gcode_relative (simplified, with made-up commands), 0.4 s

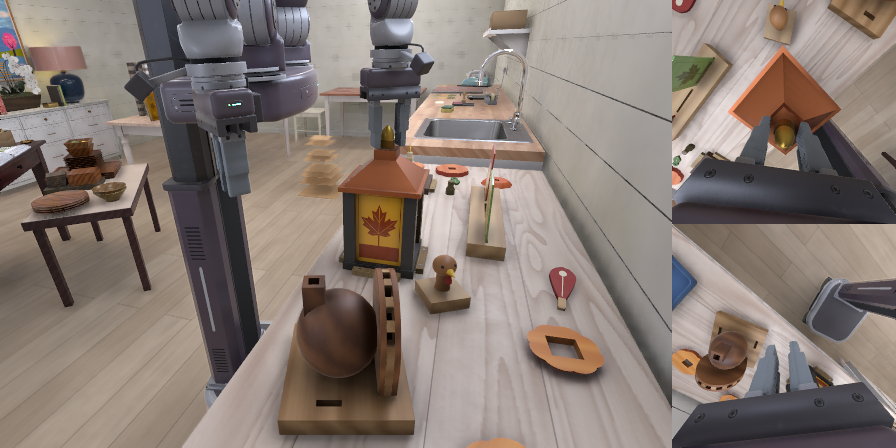R 96 -439 243, 1 0 -100, -61 80 -1, 18. L 313 -216 251, 0 1 -100, -94 -33 0, 38. Base. Camera 275 -907 406, -8 90 -43, 100 8 -3

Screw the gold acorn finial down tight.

T2 G91 G1 X-0.4 Y0.1 Z0.0 A0.1 B0.1 C0.3 S0.0
